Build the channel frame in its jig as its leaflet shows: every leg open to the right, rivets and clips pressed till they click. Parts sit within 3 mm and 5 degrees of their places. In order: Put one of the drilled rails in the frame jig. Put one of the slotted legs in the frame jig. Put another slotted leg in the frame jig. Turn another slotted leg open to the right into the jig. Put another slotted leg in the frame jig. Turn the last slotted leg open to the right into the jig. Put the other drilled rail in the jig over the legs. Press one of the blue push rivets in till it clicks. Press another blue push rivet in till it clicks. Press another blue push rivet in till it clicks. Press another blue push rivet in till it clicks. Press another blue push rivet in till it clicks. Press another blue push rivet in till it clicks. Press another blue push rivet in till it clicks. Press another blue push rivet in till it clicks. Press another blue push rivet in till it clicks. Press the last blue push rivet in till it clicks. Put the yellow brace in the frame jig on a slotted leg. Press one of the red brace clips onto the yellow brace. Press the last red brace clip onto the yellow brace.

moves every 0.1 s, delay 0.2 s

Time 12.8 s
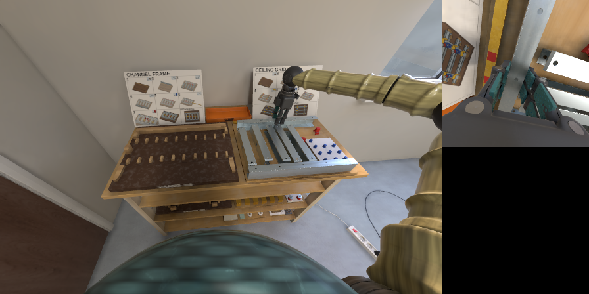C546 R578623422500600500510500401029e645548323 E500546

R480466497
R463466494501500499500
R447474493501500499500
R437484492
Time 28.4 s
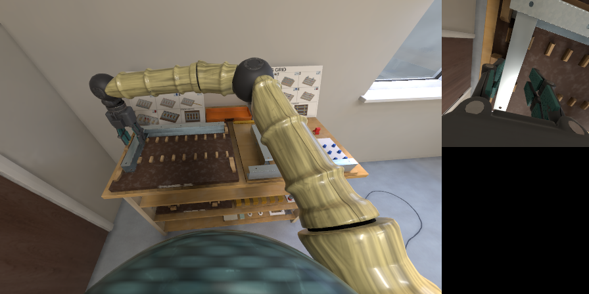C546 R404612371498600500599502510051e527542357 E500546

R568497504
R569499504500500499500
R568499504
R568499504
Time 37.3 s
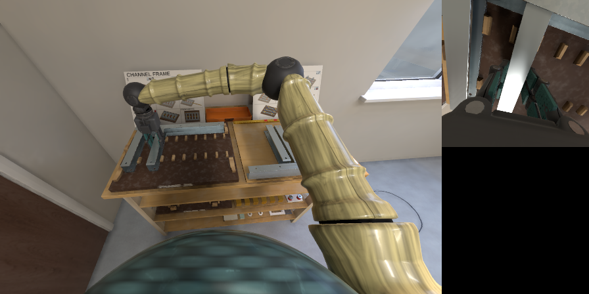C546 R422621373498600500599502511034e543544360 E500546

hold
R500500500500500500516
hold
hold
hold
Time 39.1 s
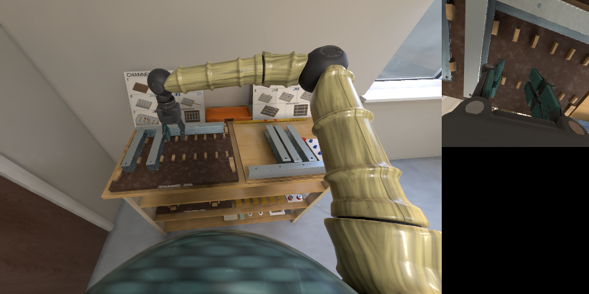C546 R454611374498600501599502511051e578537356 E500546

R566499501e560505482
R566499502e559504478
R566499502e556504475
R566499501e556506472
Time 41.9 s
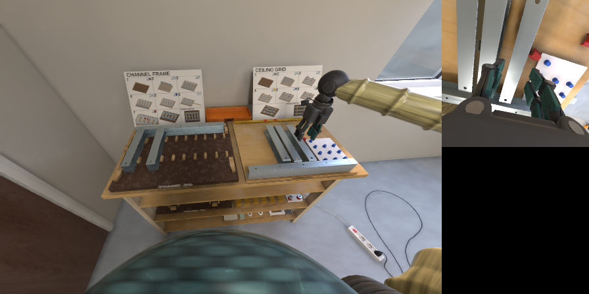C546 R594616378501600500600499510051e672560285 E500546

R499514499
hold
hold
R500499500500500500460
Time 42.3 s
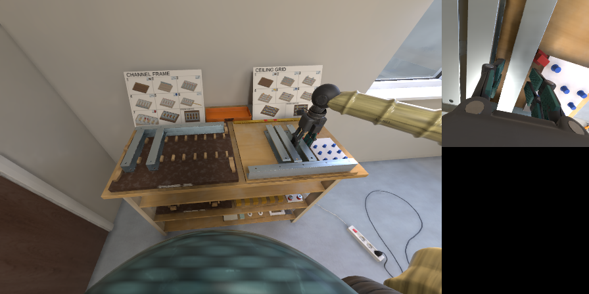C546 R594624377501600500599499510051e672561286 E500546

R500500500500500500460
R500500500500500500460
R499500500500500500490
R499500500500500500490
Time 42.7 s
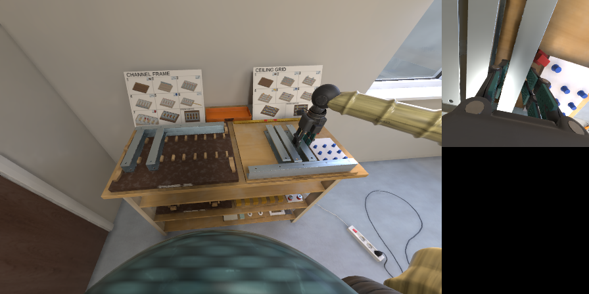C546 R594624377501600500600499510034e672561286 E500546

R499500500500500500490
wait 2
R499486500
R499473500e501498498
R498467500501501500500e499495500
R494469499501504500500
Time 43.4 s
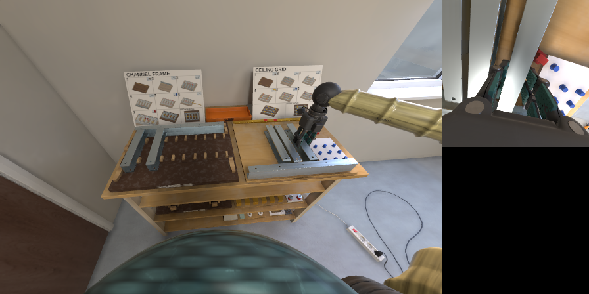C546 R594619377501600500600499510034e672560285 E500546

R479476499500512500500
R464485498500521500500
R453491499500527500500
R448494497500530500500
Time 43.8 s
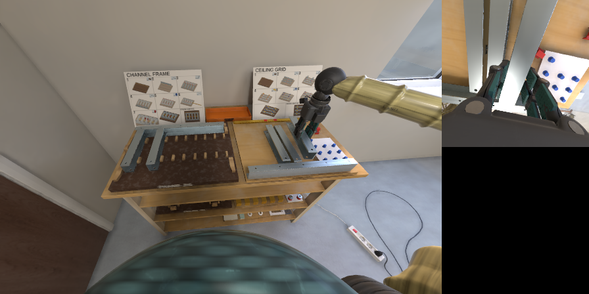C546 R586609377501600500600499491034e669555290 E500546

R447497497501532500500e479488532
R446498497501532501500
R446499497500532501500
R447498498500532501500
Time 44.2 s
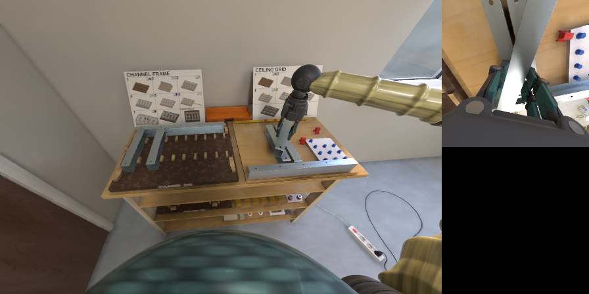C546 R563608375501600500584500446034e660549304 E500546

R447498498501532501500
R446498497501532501500e467485532
R446499497500532501500e465486532
R446499498500532501500e463485531
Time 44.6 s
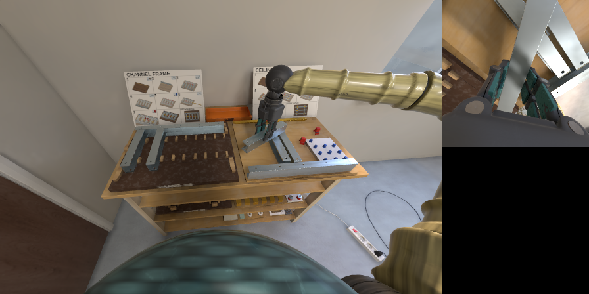C546 R539608374500600501548501412034e646541318 E500546

R447498498500532501500
R447498497500532501500
R447498497500532500500
R446499498500532500500e454484525
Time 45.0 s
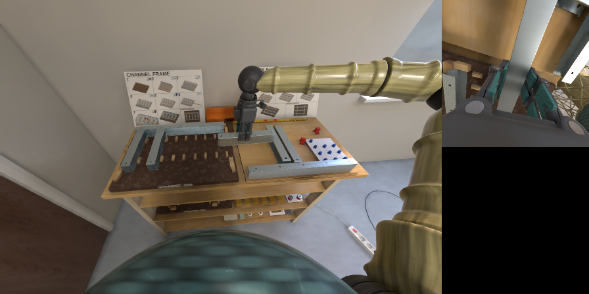C546 R516608373499600500500500400034e629534331 E500546

R446499498500532501500e455486522
R447499498500532501500e453484519
R447498498500533501500e451484517
R446497497500533501500e450485515
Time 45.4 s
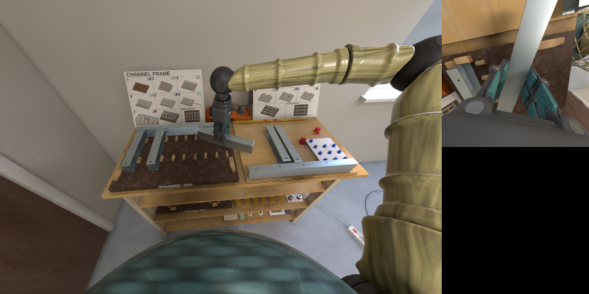C546 R493609372498600500452500412034e608527341 E500546

R446498498500532501500
R447499498500532501500
R448499498499531501500
R449500497499530501500
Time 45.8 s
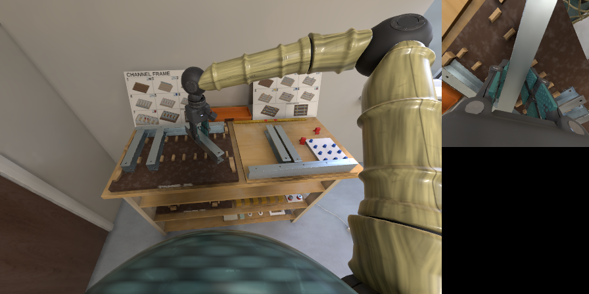C546 R469609371498600501415499447034e585520347 E500546

R455504498500527501500
R464508499500522501500
R479511500500513501500
R491512500500505501500
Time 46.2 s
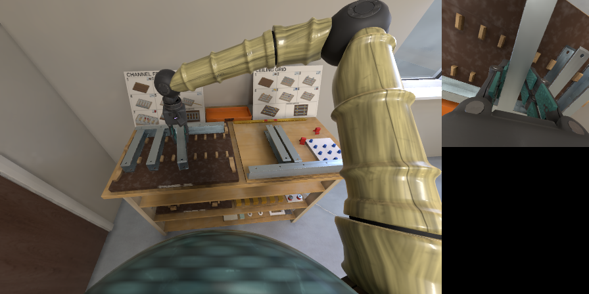C546 R450611370497600501401498485034e565516349 E500546

R498507501
R500501501500501500500
R500498500
hold
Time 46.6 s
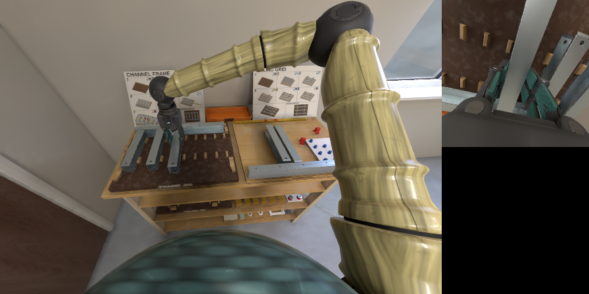C546 R448615369497600501401497490034e562518350 E500546

hold
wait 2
R501498500
hold
hold
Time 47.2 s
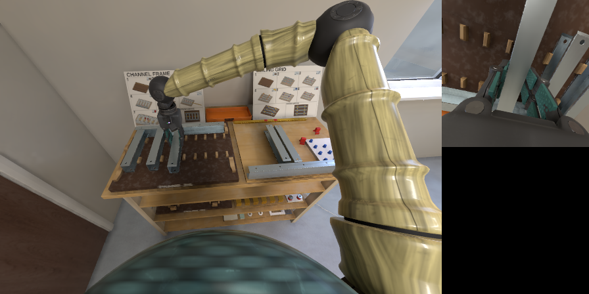C546 R448615369497600501401497490034e562517350 E500546

hold
R500506500
R501513501500499501500
R501515503
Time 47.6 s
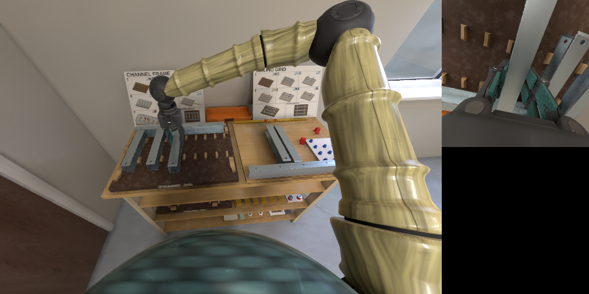C546 R448615370497600501401497490034e562518350 E500546

R501511505e500510505
R499506509e498508504
R499501514e497507503
R499499516
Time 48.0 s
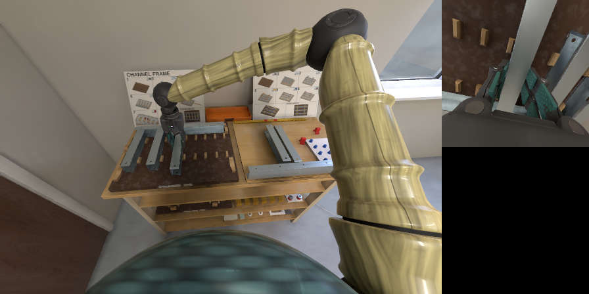C546 R448621371496600501401496490034e562522352 E500546

R499499514500500500500
R499500511
R499500508
hold
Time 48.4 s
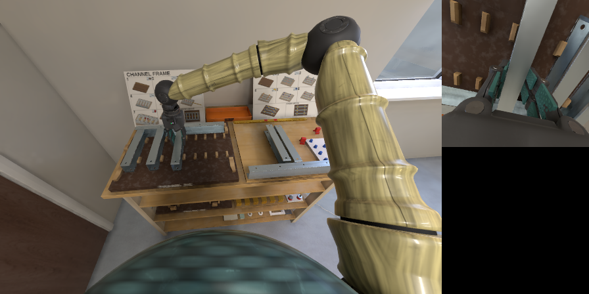C546 R447621378496600501401496490034e561524353 E500546

R500499501
hold
hold
R500501500500500500514
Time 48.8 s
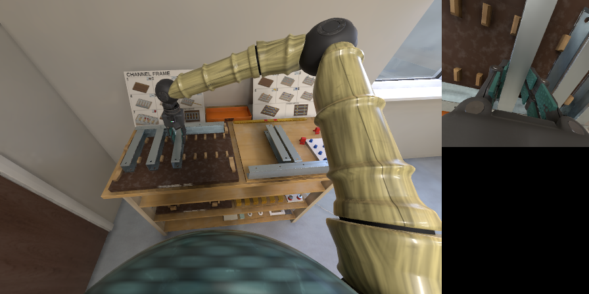C546 R447621379496600501401496490034e561524353 E500546

R500500500
hold
hold
hold
hold
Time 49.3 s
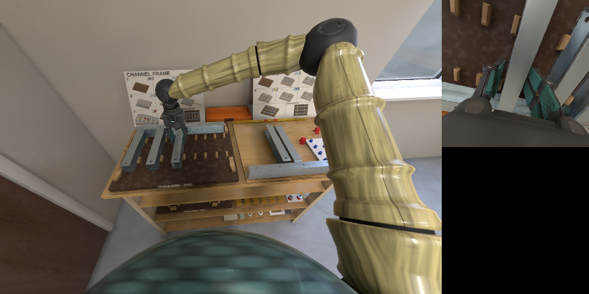C546 R447621380496600501401496490048e561524353 E500546

R500494499
R501483499
R509476500
R524477500500500502500
R541484500500500504500
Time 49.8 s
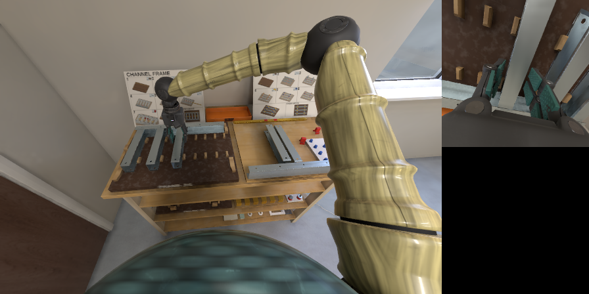C546 R448616379496600501401496490048e563521351 E500546

R556490500499500505500
R564495500499500505500
R566498500499500505500
R567499500498500505500
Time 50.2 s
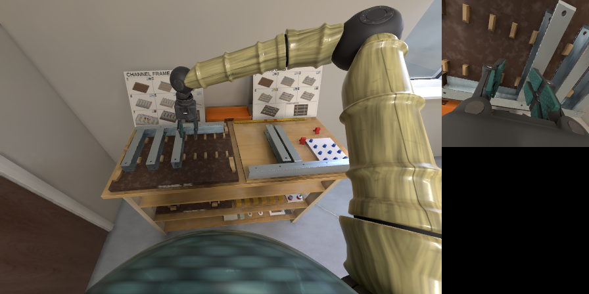C546 R467610379490600501401490490048e589520346 E500546

R567500500498500505500e572518474
R567500500499500506500
R567500500499500505500
R566499500499500505500
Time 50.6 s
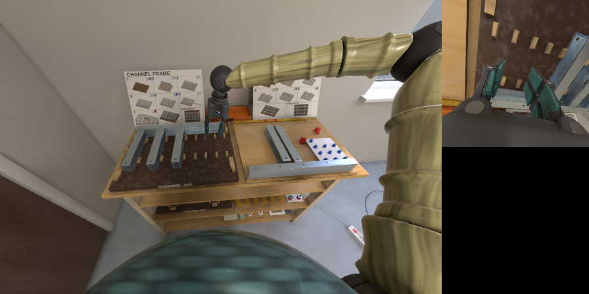C546 R497610380482598500402482490048e621527334 E500546

R566500500499500505500
R567501500499500505500
R567500499498500505500e550528456
R566499500498500505500e545529456
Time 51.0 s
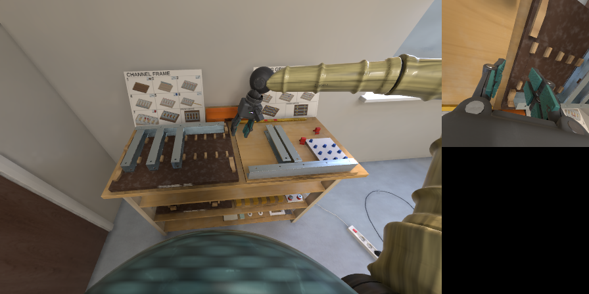C546 R527609380473596499404473490048e647536315 E500546

R566500501499499505500
R564500500499499505500
R561500499499500505500
R553502500499500504500
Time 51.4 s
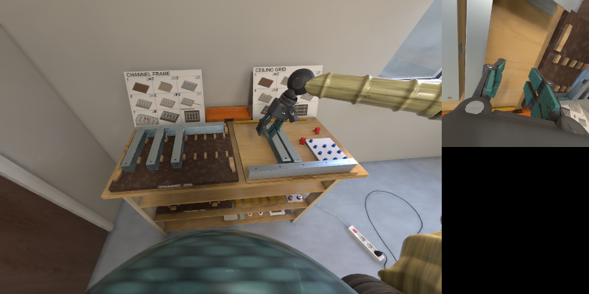C546 R556610380465593497407465490048e665549295 E500546

R543505500499500503500
R529509501
R514512501500500500500
R504511501
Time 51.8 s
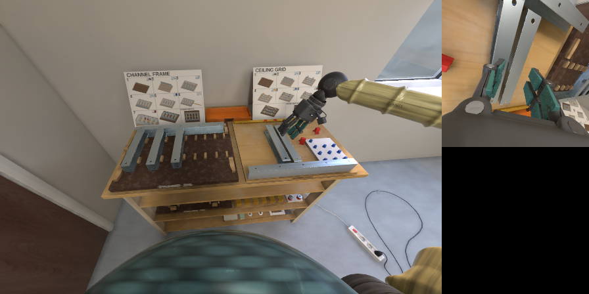C546 R578611380459591497410458491048e672556283 E500546

hold
hold
hold
hold
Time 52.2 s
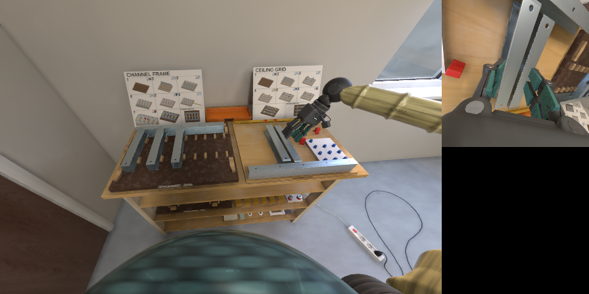C546 R580615380459591496410458491048e673556283 E500546

R499500500
R498500500
hold
hold
hold
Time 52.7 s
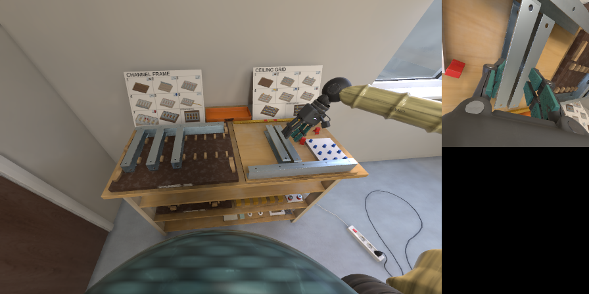C546 R580615380459591497409459491048e673556283 E500546

R499507500
R498515500500501501500
R498517500
R499515499
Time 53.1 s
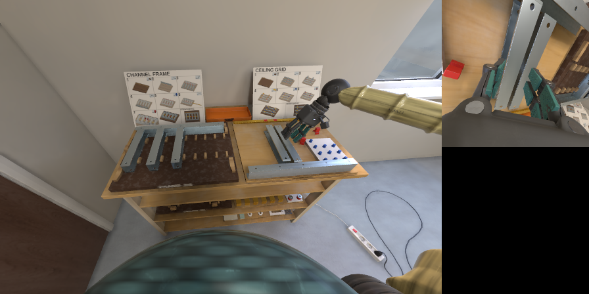C546 R579618380458591497410458491048e673557283 E500546

R499513499
R499510500
R499506500
R500502500
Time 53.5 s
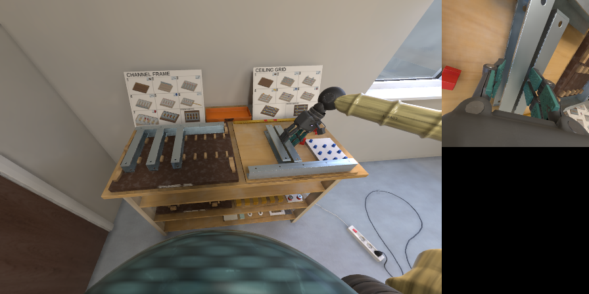C546 R579624380458591497410458491048e673559284 E500546

R503501500
R505501500500500499495
R503501500500500495500e500500501
R500501499501500489500
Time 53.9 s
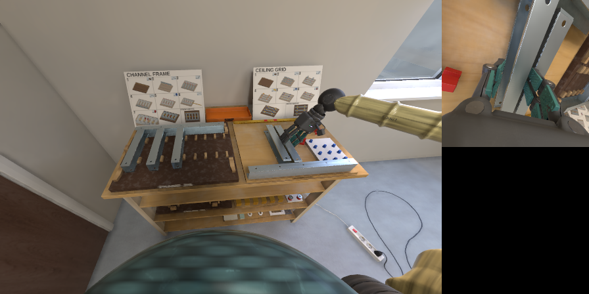C546 R580624380458591497410458491048e673559283 E500546

R497502499501500484500
R496503499501500482495
R496505499501500481500
R496507499501500481500
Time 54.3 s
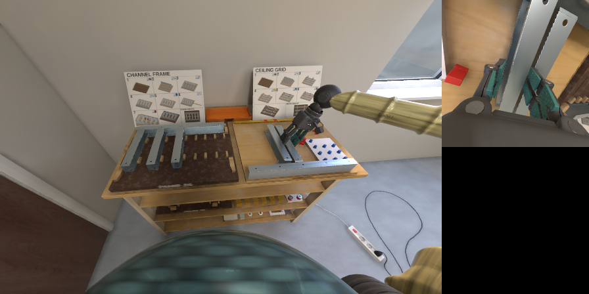C546 R580623380475597499403475491042e670554288 E500546

R497509499501499483500
R498510499500499486500
hold
R501511499500500496500
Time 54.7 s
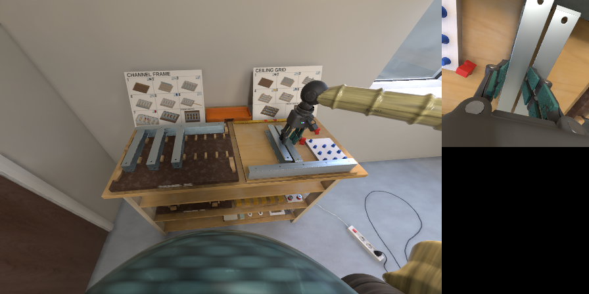C546 R579622380496600501400497491041e665547295 E500546

hold
hold
R501508500499499498494
hold
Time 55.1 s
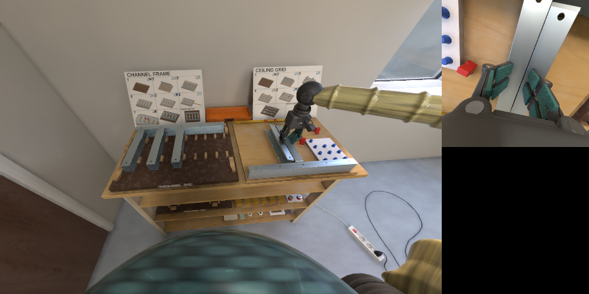C546 R578622380499600501400499491042e665547296 E500546

R501505500500500499500
R500501500
R499497500500500499492
hold
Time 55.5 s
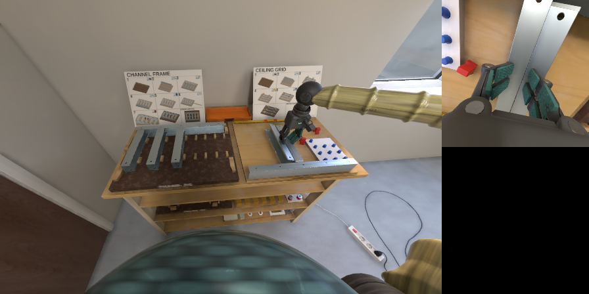C546 R578622380500600501400500491041e664546296 E500546

hold
R500501500
hold
hold
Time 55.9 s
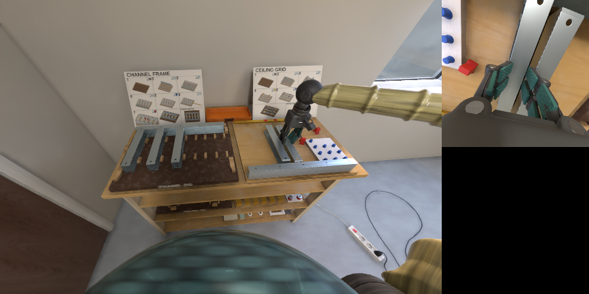C546 R578621380500600501400500491037e664546296 E500546

hold
hold
R500500500500500500500
hold
